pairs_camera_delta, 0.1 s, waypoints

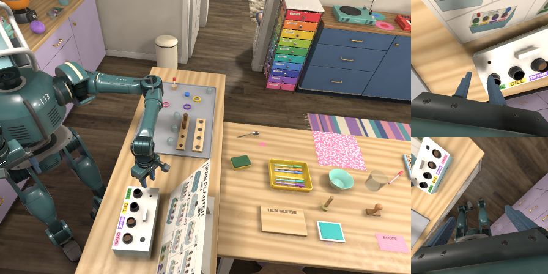R -540 125 803, -7 68 73, -67 51 -54, 110. L -228 176 1121, -7 69 72, -58 56 -59, 35. Base. Camera 1084, 7 -69 -72

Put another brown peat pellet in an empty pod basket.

R: position x=+0 y=+0 z=+0 | L: position x=+20 y=-47 z=+55 rotation rx=+0.3 ry=-1.6 rz=-1.6 | base forward=+0 left=+0 turn_left=+0.0
